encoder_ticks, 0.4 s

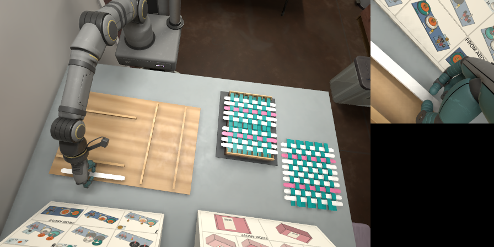R joints 7 58 5 47 -3 38 -3, 713 -36 33, 0 0 -100, 100 -2 0, 5, tips 15 26 90, 15 50 91, 5 37 57. Torso joints 476. Base. Camera 717 257 690, -33 1 -94, -10 99 5
2130,2710,2109,2577,2019,2486,2011,5,15,26,90,15,50,91,5,37,57,476,0,0,2048

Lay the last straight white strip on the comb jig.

2130,2705,2109,2562,2019,2507,2010,0,15,29,89,15,48,90,5,37,57,476,0,0,2048
